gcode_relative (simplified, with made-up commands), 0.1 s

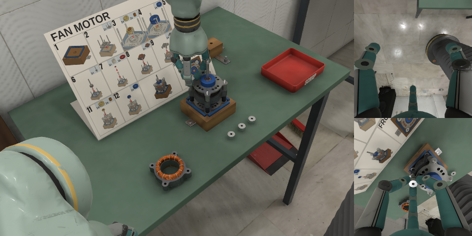R 617 -262 127, 0 0 -100, -95 30 0, 16, tips 0 -15 148, 14 8 147, -14 8 147. L 539 290 231, 0 0 -100, 0 -100 0, 142, tips 0 82 147, 71 -41 147, -71 -41 147. Base. Camera 377 362 676, 29 -63 -72, -93 -35 -7

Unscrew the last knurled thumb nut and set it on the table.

T1 G91 G1 X0.6 Y-0.7 Z-0.8 A0.0 B0.0 C12.6 S0.0
T1 M100 (thumb) 0.0 3.9 -1.8
T1 M100 (index) -5.1 -3.2 -2.9
T1 M100 (middle) 4.0 -3.2 -2.8
